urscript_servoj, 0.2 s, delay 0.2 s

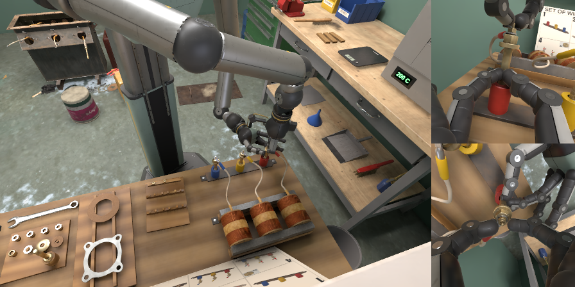R joints 79 -17 -112 56 -69 4 38, 480 138 122, -3 0 -100, -60 80 2, 10, tips 0 -15 129, 23 100 131, 0 13 131, -23 101 130. L joints -2 19 -62 57 65 35 145, 462 145 63, 94 -28 19, -30 -95 10, 0, tips 0 7 144, 23 -93 137, 0 -6 148, -23 -93 137. Torso joints 895. Base. Camera 728 -372 762, -46 44 -77, 67 74 3
servoj([1.3776, -0.2970, -1.9627, 0.9724, -1.1977, 0.0634, 0.6617]) # right
rq_move(236) # right
set_thumb([0.000, -0.015, 0.129]) # right
set_index([0.023, 0.100, 0.131]) # right
set_middle([0.000, 0.013, 0.131]) # right
set_ring([-0.023, 0.101, 0.130]) # right
servoj([-0.0348, 0.3258, -1.0869, 0.9972, 1.1292, 0.6160, 2.5261]) # left
rq_move(255) # left
set_thumb([0.000, 0.007, 0.144]) # left
set_index([0.023, -0.093, 0.137]) # left
set_middle([0.000, -0.006, 0.148]) # left
set_ring([-0.023, -0.093, 0.137]) # left
set_torso([0.895])
set_base([0.000, 0.000, 0.0000])

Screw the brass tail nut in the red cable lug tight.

servoj([1.4793, -0.3291, -2.1484, 1.0389, -1.0456, 0.2284, -0.1478]) # right
rq_move(235) # right
set_thumb([0.000, -0.015, 0.128]) # right
set_index([0.023, 0.102, 0.130]) # right
set_middle([0.000, 0.013, 0.130]) # right
set_ring([-0.023, 0.102, 0.130]) # right
servoj([-0.0230, 0.3195, -1.0872, 0.9935, 1.1195, 0.6109, 2.5229]) # left
rq_move(254) # left
set_thumb([0.000, 0.003, 0.143]) # left
set_index([0.023, -0.092, 0.137]) # left
set_middle([0.000, 0.007, 0.143]) # left
set_ring([-0.023, -0.092, 0.137]) # left
set_base([0.000, 0.000, 0.0003])
